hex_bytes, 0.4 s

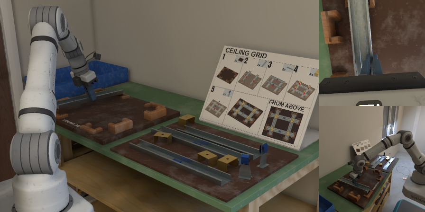R -292 557 1746, 23 95 23, 70 0 -72, 4. Camera 1471, -1 33 94, 100 3 0

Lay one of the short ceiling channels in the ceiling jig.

7FD7F48CE800800800FFF
